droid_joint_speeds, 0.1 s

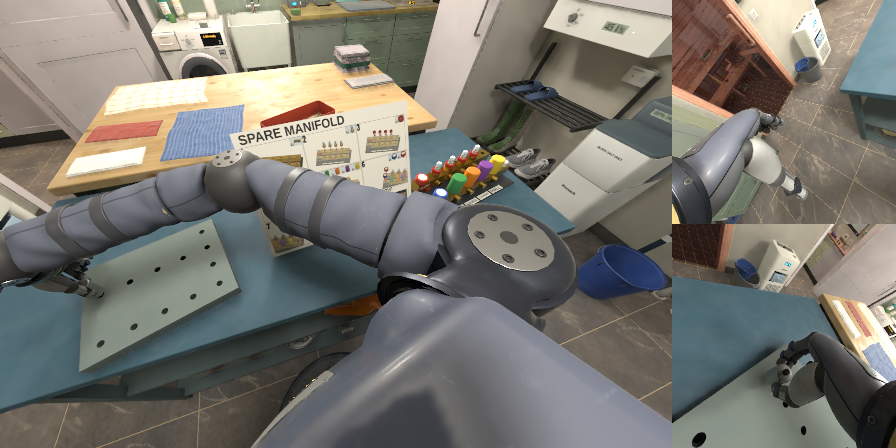R joints 85 -12 -93 58 54 -67 65, 606 189 72, 0 0 -100, 97 23 0, 25, tips 15 26 124, 23 66 125, 7 65 125, -10 40 61, -21 40 55. L joints 58 134 -56 123 96 -53 30, 297 559 238, 0 0 -100, -88 -48 0, 96, tips 15 12 123, 21 -106 124, 4 -106 125, -12 -107 122, -28 -104 102. Torso joints 681. Base. Head -45 52. Camera 103 -52 525, 43 -43 -79, -71 -70 0

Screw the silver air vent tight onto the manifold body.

[0.17, 0.54, 0.12, 0.89, 0.02, -0.33, 0.21, 0.90, 0.000, 0.000, 0.000, 0.000, 0.000, 0.000, 0.000, 0.000, 0.000, 0.000, -0.001, -0.014, 0.000, 0.000, 0.000, 0.00, -0.01, 0.00, -0.01, 0.00, 0.00, 0.00, 0.00, 0.000, 0.000, 0.000, 0.000, 0.000, 0.000, 0.000, 0.000, 0.000, 0.000, 0.000, 0.000, 0.000, 0.000, 0.000, 0.000, 0.000, 0.000, 0.00, 0.00, 0.00]
